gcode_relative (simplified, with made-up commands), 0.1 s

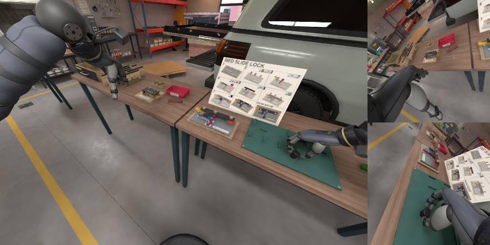R 404 -486 32, -1 1 -100, 84 54 0, 25, tips 15 26 125, 23 66 125, 6 66 125, -10 40 66, -21 39 60. L 574 203 248, 0 0 -100, -100 0 0, 96, tips 15 12 123, 21 -106 124, 4 -106 125, -13 -107 122, -28 -104 102. Base. Camera 134 -5 452, 75 -5 -66, -6 -100 0

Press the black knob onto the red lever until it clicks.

T1 G91 G1 X0.0 Y0.0 Z0.0 A0.0 B0.0 C0.0 S5.4
T1 M100 (thumb) 0.0 1.3 0.0
T1 M100 (index) 0.0 -1.5 0.0
T1 M100 (middle) 0.0 -1.6 0.0
